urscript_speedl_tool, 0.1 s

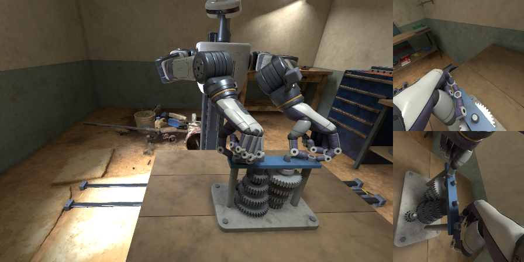R 96 230 324, -18 95 -26, 82 0 -57, 8, tips 17 29 106, 19 60 108, 7 43 74, -10 40 66, -21 39 59. L 273 232 338, -10 92 -38, -97 0 26, 7, tips 17 -31 106, 18 -62 108, 7 -44 74, -10 -40 66, -21 -39 60. Base. Camera 386, 1 43 90, 100 -3 0

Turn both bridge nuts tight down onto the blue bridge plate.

speedl(in_tool([0.001, -0.002, 0.005, 0.00, 0.00, 0.00]), a=5) # right
rq_move(251) # right
set_thumb([0.000, 0.020, -0.006]) # right
set_index([0.001, -0.020, -0.008]) # right
set_middle([0.000, 0.000, -0.016]) # right
set_ring([0.000, 0.000, -0.018]) # right
set_little([-0.002, 0.000, -0.010]) # right
speedl(in_tool([0.000, 0.000, 0.000, 0.00, 0.00, 0.00]), a=5) # left
rq_move(255) # left
set_thumb([-0.002, -0.020, -0.005]) # left
set_index([0.000, 0.017, -0.008]) # left
set_middle([0.000, 0.000, -0.016]) # left
set_ring([0.000, 0.000, -0.010]) # left
set_little([0.005, 0.000, -0.010]) # left
set_base([0.000, 0.000, 0.00])
